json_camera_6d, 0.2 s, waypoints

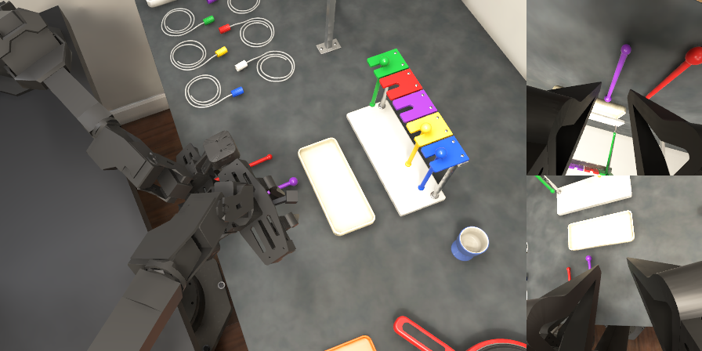R 37 52 700, 50 6 86, 47 82 -33, 30. L -56 34 842, 60 20 78, -38 -79 49, 31. Camera 831, -8 -43 -90
{"right": {"position": [0.037, 0.052, 0.700], "rotation": [0.727, -0.569, -0.385, 0.469, 0.820, -0.327], "gripper": 0.030}, "left": {"position": [-0.056, 0.034, 0.842], "rotation": [-0.705, 0.587, 0.397, -0.377, -0.785, 0.492], "gripper": 0.031}}

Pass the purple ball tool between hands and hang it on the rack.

{"right": {"position": [0.037, 0.052, 0.700], "rotation": [0.727, -0.569, -0.385, 0.469, 0.820, -0.327], "gripper": 0.030}, "left": {"position": [-0.056, 0.037, 0.845], "rotation": [-0.707, 0.586, 0.395, -0.374, -0.784, 0.494], "gripper": 0.030}}
